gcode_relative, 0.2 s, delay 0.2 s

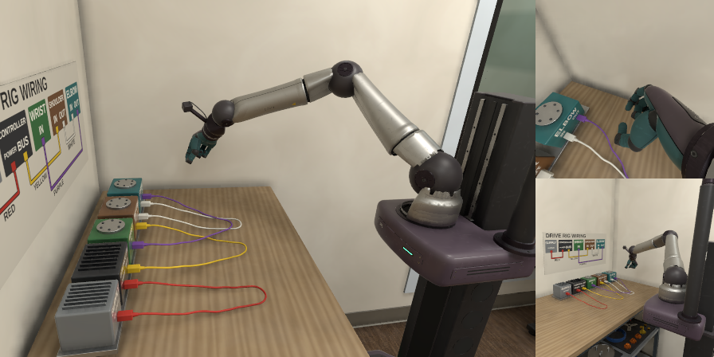R 627 -456 977, 47 5 -88, -1 -100 -6, 14, tips 17 26 106, 17 68 108, 6 44 74, -10 41 66, -22 39 59. Base. Camera 651 678 1380, -24 -90 -37, -97 23 7

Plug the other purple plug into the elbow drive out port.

G91 G1 X0.0 Y0.0 Z0.0 A0.0 B0.0 C0.0 S14.9
